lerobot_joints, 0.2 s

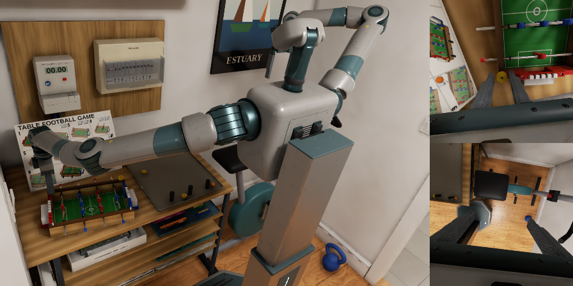R joints -15 130 22 117 127 -75 35, 462 -386 1377, 0 0 -100, 0 -100 0, 128. L joints 48 51 -45 44 66 -79 69, 614 669 923, 0 -1 -100, -99 11 0, 35. Torso joints 917. Base. Camera -569 806 1903, 65 -54 -53, -57 -81 14
{"right_j1.pos": -14.7, "right_j2.pos": 130.5, "right_j3.pos": 21.8, "right_j4.pos": 117.0, "right_j5.pos": 126.6, "right_j6.pos": -75.3, "right_j7.pos": 35.3, "right_grip.pos": 100, "left_j1.pos": 48.5, "left_j2.pos": 51.3, "left_j3.pos": -45.4, "left_j4.pos": 44.4, "left_j5.pos": 66.3, "left_j6.pos": -79.0, "left_j7.pos": 69.1, "left_grip.pos": 28, "t1.pos": 917.1, "forward.pos": 0.0, "left.pos": 0.0, "turn_left.pos": 0.0}

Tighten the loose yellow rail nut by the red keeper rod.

{"right_j1.pos": -14.7, "right_j2.pos": 130.5, "right_j3.pos": 21.8, "right_j4.pos": 117.1, "right_j5.pos": 126.6, "right_j6.pos": -75.3, "right_j7.pos": 35.4, "right_grip.pos": 100, "left_j1.pos": 47.0, "left_j2.pos": 50.8, "left_j3.pos": -41.6, "left_j4.pos": 45.0, "left_j5.pos": 63.6, "left_j6.pos": -80.0, "left_j7.pos": 104.9, "left_grip.pos": 27, "t1.pos": 917.1, "forward.pos": 0.0, "left.pos": 0.1, "turn_left.pos": 0.0}
